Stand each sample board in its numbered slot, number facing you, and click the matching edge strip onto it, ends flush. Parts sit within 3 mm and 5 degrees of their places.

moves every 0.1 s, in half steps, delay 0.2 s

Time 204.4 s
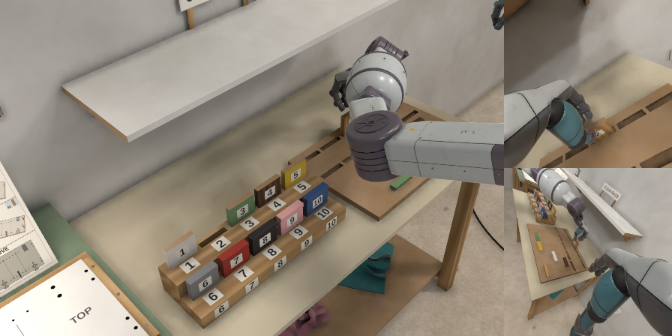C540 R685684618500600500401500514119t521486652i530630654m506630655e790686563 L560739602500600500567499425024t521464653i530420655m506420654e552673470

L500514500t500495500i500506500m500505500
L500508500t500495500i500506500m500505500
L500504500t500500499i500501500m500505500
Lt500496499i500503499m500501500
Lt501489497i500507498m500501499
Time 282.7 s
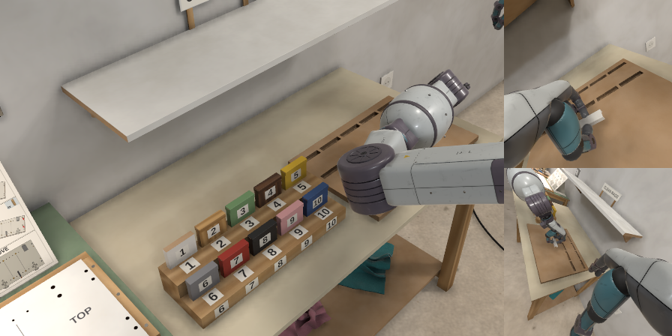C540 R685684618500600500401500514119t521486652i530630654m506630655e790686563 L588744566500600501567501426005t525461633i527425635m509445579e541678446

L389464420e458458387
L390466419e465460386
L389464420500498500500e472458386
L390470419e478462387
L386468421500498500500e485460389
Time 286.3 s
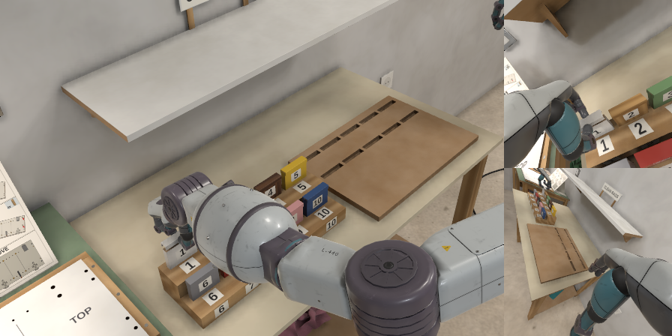C540 R685684618500600500401500514119t521486652i530630654m506630655e790686563 L440727461499600501570501429006t525461633i527426635m509444578e534650362

L498510499
L501510498
L501510498
L500508500
L500506500
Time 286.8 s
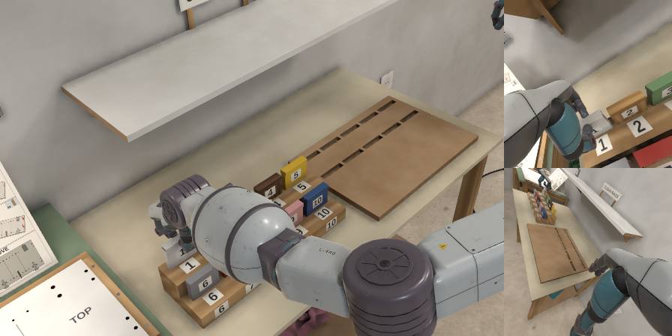C540 R685684618500600500401500514119t521486652i530630654m506630655e790686563 L440730462499600500569500428006t525461633i527426635m509444578e534651362

hold
L500502500
hold
Lt501493497i501508496m500501501
Lt502485494i503514492m500501503
L500504500t503477489i505521487m500501502
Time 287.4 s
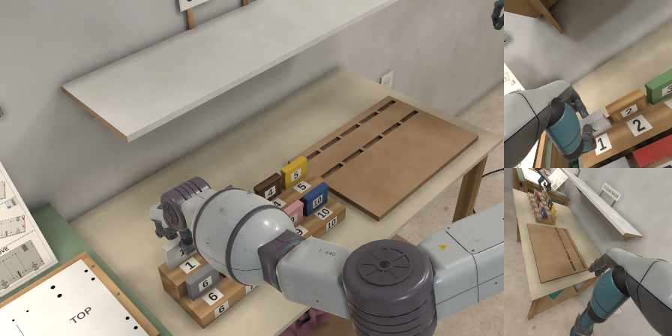C540 R685684618500600500401500514119t521486652i530630654m506630655e790686563 L440731462499600500569500428006t525461633i527426635m509444579e534651362

L500506500t503476489i505522487
L501510498m500499499
L501516498i505523486m500499498
L501524498
L500532500
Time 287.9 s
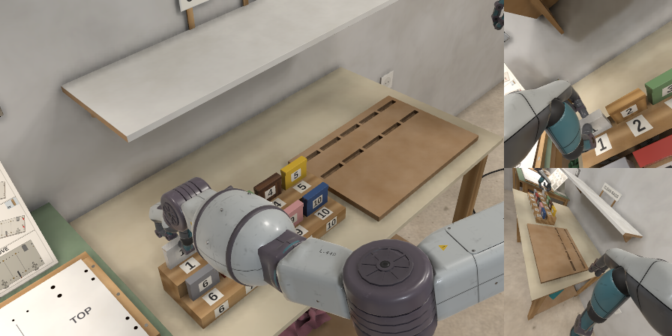C540 R685684618500600500401500514119t521486652i530630654m506630655e790686563 L440731462499600501569501428005t525460633i527426635m509444580e534651362

L501538498
L501538498t503477489i505522488
hold
L501526498
L500512500
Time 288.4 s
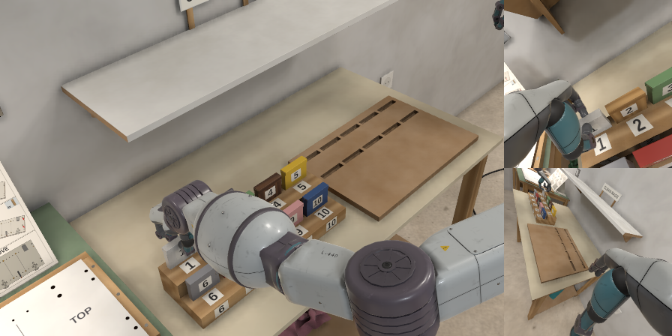C540 R686684618500600500401500514119t521486652i530630654m506630655e790686563 L440732462498600501569502428004t525459631i527425634m509444579e534652363

L500500500
L500492500
L500488500
L500488500
hold
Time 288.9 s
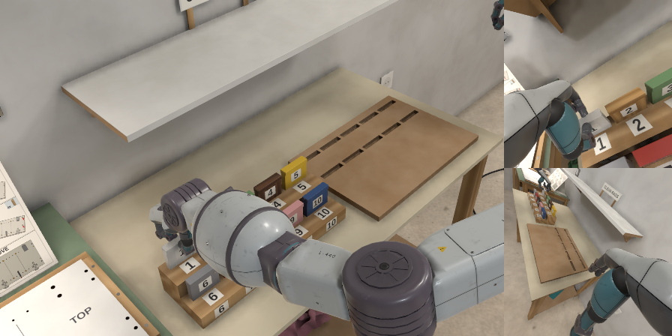C540 R685684618500600500401500514119t521486652i530630654m506630655e790686563 L440731462499600500569500428003t525458632i527426635m509444579e534652362

L500496500
L500498500
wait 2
L500502500
L500506500
L500512500
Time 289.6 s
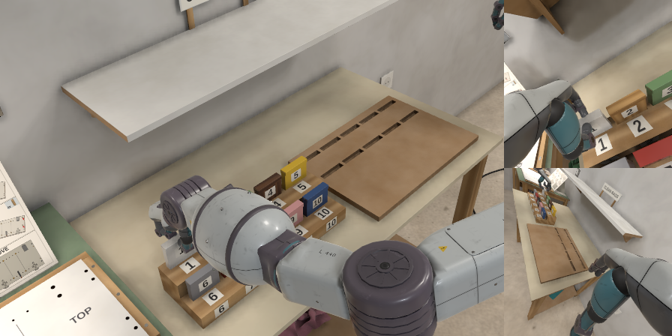C540 R685684618500600500401500514119t521486652i530630654m506630655e790686563 L440730462499600500570501428003t524458632i527426635m509444579e534651362

L501514498t502483492i504518491
Lt500494498i501507498
Lt500501500i498500500
hold
Lt500500499i499499499
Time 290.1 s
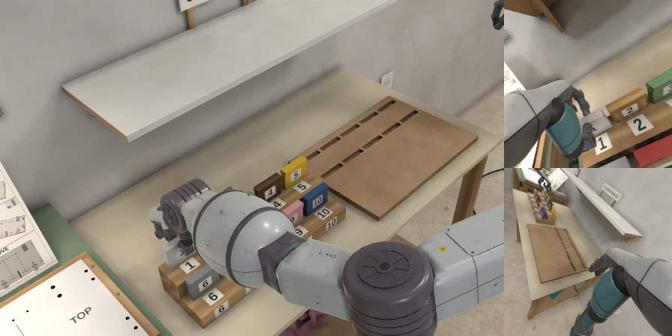C540 R685684618500600500401500514119t521486652i530630654m506630655e790686563 L440732461499600500570501428005t525460633i530425636m509444579e534652362

Lt500500499i499499499
Lt500502500i499497500
Lt500507501i498493500m500501504
Lt500508501i499491500m500502508
Lt500505501i499495500m500502509
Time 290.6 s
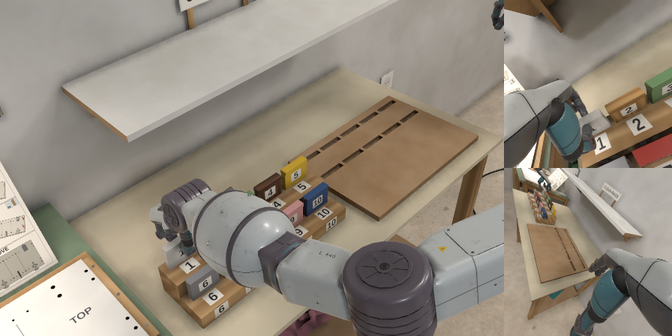C540 R685684618500600500401500514119t521486652i530630654m506630655e790686563 L440732461499600500569500428009t524462632i526422635m509444579e534652362

Lt500501500i500499500m500500508
Lt500499500m500500506
hold
L500498500
L500492500
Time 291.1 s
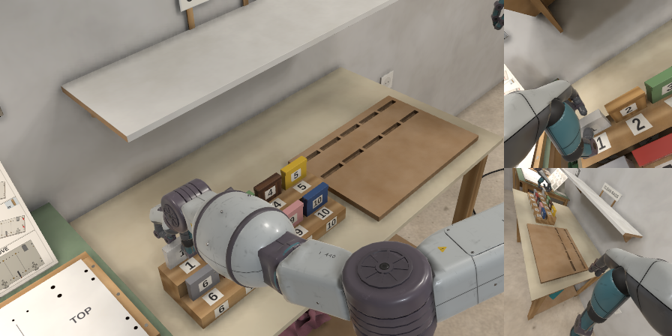C540 R685684618500600500401500514119t521486652i530630654m506630655e790686563 L440732461499600500569500428017t524468633i526416635m509446591e534652362

L500480500m500499501e499486497
L500464500t500503500i500498500
L504440498t500506500i499494500
L510424492t500509502i499491502
L519414483500496500500t498510507i498490507
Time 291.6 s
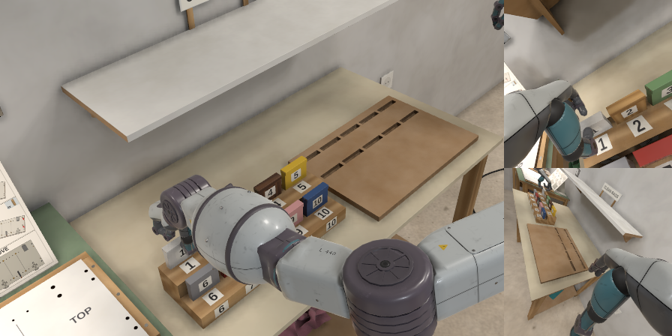C540 R685684618500600500401500514119t521486652i530630654m506630655e791686563 L440727462499600500569500428019t524469633i526415635m509445593e535649361

L531416474500492500500t497511513i497490513
L545424464500492500500t498510515i498493514
L554432455501492498500t500506511
L560446450499492497500t500502505i499497504e535468433
L564452447499492497500i499498502e542472429
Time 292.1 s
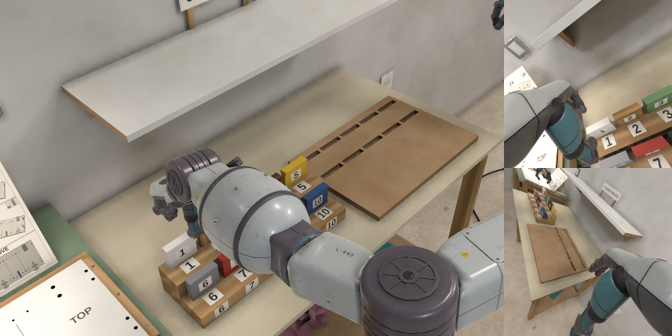C540 R685684618500600500401500514119t521486652i530630654m506630655e790686563 L446708457498600500572501431042t521484646i522400649m509445593e538644351

L569460443499492497500
L572468441499492497500t500502500
L572474441499492497500
L573478439499492497500
L573482439499490497500
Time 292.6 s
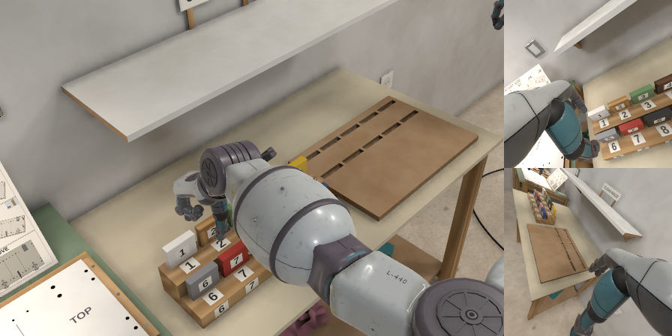C540 R685684618500600500401500514119t521486652i530630654m506630655e790686563 L464696441499600500578501437046t522487652i521397653m509445593e552637329

L575486440500490500500
L570490444500492500500
L563492449499494497500e556490449
L547494460499496497500e542498464
L531498474499496497500
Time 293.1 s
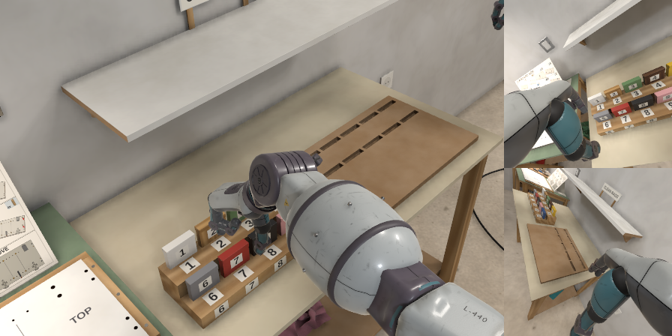C540 R685684618500600500401500514119t521486652i530630654m506630655e790686563 L483691426498600500582502444047t522488652i521397653m509445593e568633313

L514498488
L505502496
hold
hold
hold
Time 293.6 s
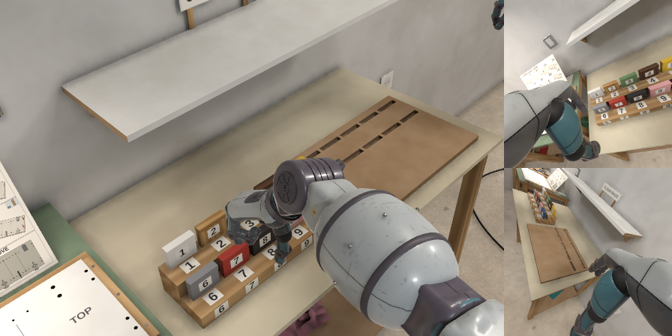C540 R685684618500600500401500514119t521486652i530630654m506630655e790686563 L488691422499600500584501445047t522488652i521397653m509445593e572633310

hold
hold
hold
hold
hold
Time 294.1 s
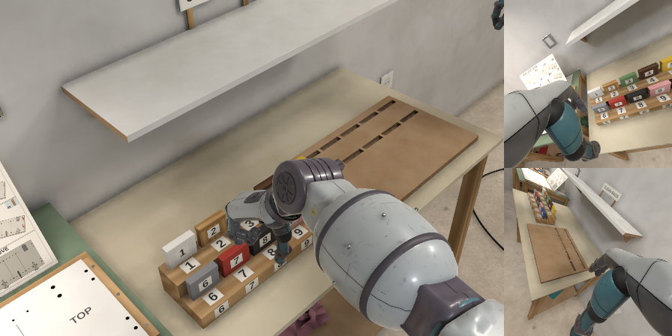C540 R685684618500600500401500514119t521486652i530630654m506630655e790686563 L488691422499600500584500445047t522488652i521397653m509445593e572633310

hold
hold
hold
hold
hold
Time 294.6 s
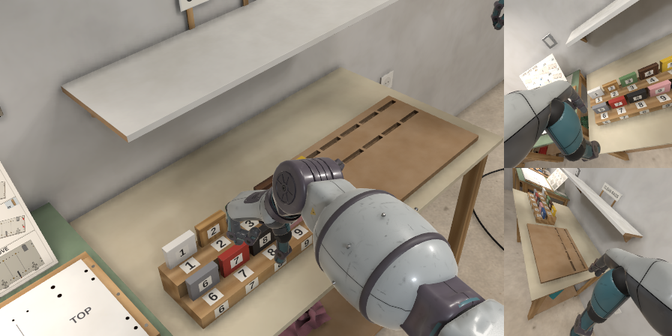C540 R685684618500600500401500514119t521486652i530630654m506630655e790686563 L488691422499600500584500445047t522488652i521397653m509445593e572633310

done
